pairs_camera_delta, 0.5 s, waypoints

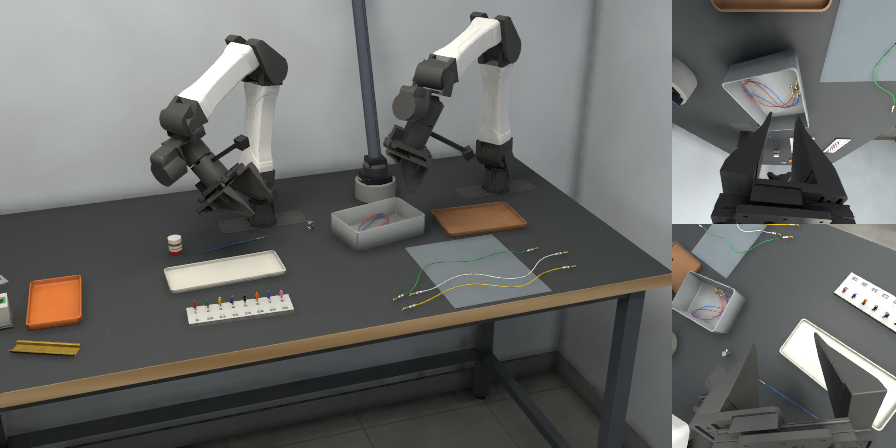R -159 -45 1802, 65 75 12, -41 48 -77, 75. L 168 -82 1929, -40 85 33, 5 38 -92, 31. Camera 1673, -2 -90 -43

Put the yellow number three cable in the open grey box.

L: position x=+39 y=+26 z=-62 rotation rx=+20.3 ry=-53.5 rz=-18.7
